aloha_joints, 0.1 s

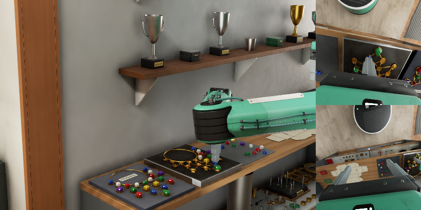R joints 111 41 -83 126 -65 98 -93, 402 -135 313, 0 0 -100, 0 100 0, 110. L joints 78 48 -88 105 80 -85 58, 566 236 47, 0 1 -100, -1 100 1, 0. Torso joints 592. Camera -387 1483 671, 68 -68 -27, -71 -71 2
[1.364, 0.840, -1.543, 1.835, 1.394, -1.485, 1.012, 0.00, 1.939, 0.721, -1.440, 2.195, -1.127, 1.704, -1.619, 1.00, 0.592]

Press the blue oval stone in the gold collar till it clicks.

[1.350, 0.836, -1.549, 1.825, 1.384, -1.473, 1.007, 0.00, 1.937, 0.720, -1.441, 2.191, -1.128, 1.704, -1.621, 1.00, 0.592]
